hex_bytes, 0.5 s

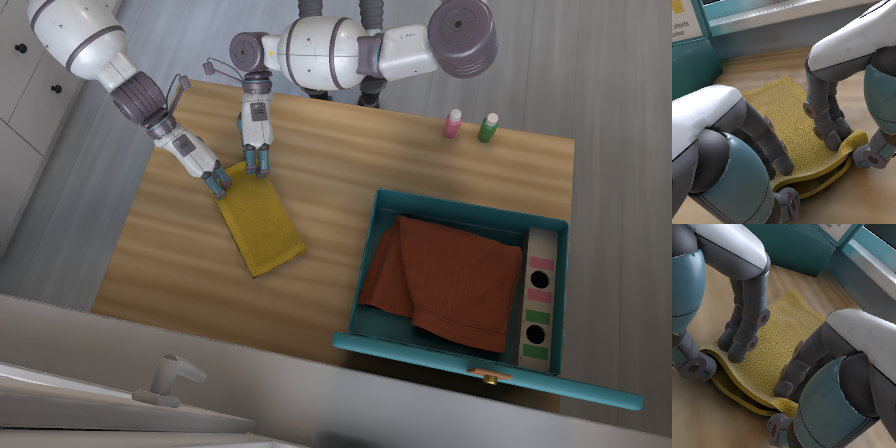R -325 1091 557, 12 99 -4, 64 -11 -76, 19, tips 23 42 150, 30 79 153, 6 85 153. L -248 1089 602, -24 94 -23, -33 14 93, 18, tips 23 -44 149, 29 -79 152, 6 -86 153. Camera 1873, -4 93 37, 100 4 0

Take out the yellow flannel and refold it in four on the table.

7F5823816800800801FFF8068777DC8007977DD8007A27EF7FC7D0814800800801FFF81176F7D38038827E080287C7ED
